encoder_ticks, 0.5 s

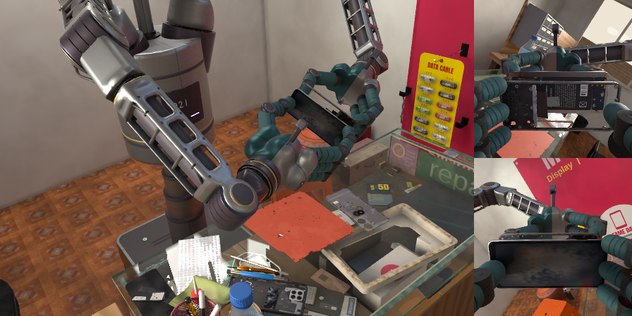R joints 17 81 17 51 39 95 -7, 734 62 1167, -37 93 -1, 80 31 -51, 124, tips 0 -79 232, 37 74 234, 0 74 234, -37 73 234. L joints 68 71 48 101 33 47 -20, 698 153 1162, 38 -92 0, -80 -33 51, 125, tips 0 82 232, 37 -71 235, 0 -71 235, -37 -71 235. Torso joints 291. Camera 1408 -581 1659, -72 45 -52, 57 81 -9
2245,2974,2237,2626,2490,3124,1968,124,0,-79,232,37,74,234,0,74,234,-37,73,234,2825,2851,2598,3193,2420,2583,1825,125,0,82,232,37,-71,235,0,-71,235,-37,-71,235,291

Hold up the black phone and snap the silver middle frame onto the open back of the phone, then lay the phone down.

2245,2974,2238,2627,2490,3124,1968,109,0,-61,232,37,64,234,0,64,234,-37,63,234,2800,2865,2606,3196,2432,2550,1819,110,0,61,232,37,-61,235,0,-60,234,-37,-61,235,291
